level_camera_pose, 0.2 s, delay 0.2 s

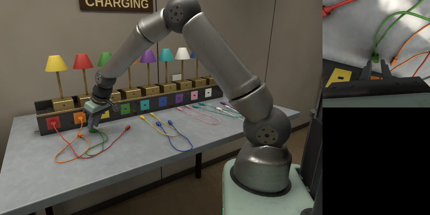R -293 343 816, -38 91 18, -43 0 -90, 24. Base. Camera 377, -1 32 95, 100 3 0
R427586454462591518457500410024 B500500500

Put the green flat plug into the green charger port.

R427590454462591518457500410024
